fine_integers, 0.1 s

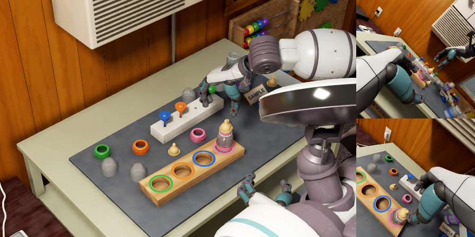R 654 -277 197, 0 0 -100, 97 22 0, 70, tips 21 12 153, 30 103 155, 5 103 154. L 385 -198 134, 60 -77 -22, -79 -62 0, 68, tips 21 -14 153, 30 -102 155, 6 -102 154. Base. Camera -217 691 1269, 56 -51 -66, -67 -74 1
65434,-27686,19683,19573,24562,-22,7033,2100,1224,15298,2971,10288,15471,524,10307,15422,38526,-19766,13390,18931,-9232,15085,6819,2139,-1361,15333,2968,-10193,15469,597,-10246,15443,0,0,0

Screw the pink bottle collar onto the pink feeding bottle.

67737,-27577,19483,17620,26072,147,7119,2106,1239,15294,2965,10354,15471,528,10352,15425,38522,-19782,13381,18933,-9229,15082,6829,2156,-1411,15334,2964,-10192,15471,599,-10263,15447,4,12,0
